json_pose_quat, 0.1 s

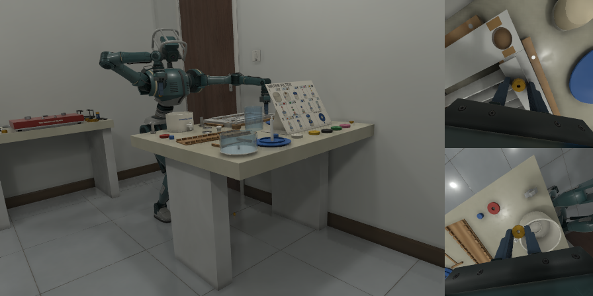R 329 -330 983, 0 1 -100, -91 42 0, 24. L 581 385 792, 0 0 -100, 67 -74 0, 36. Base. Camera 1826 -1471 1055, -66 72 -22, 75 66 -6
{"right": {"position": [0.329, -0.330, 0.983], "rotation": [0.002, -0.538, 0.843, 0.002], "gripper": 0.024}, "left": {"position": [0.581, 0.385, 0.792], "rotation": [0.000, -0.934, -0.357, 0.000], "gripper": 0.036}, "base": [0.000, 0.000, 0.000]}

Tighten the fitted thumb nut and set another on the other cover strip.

{"right": {"gripper": 0.000}, "left": {"position": [0.581, 0.386, 0.792], "rotation": [0.000, -0.934, -0.358, 0.000]}}
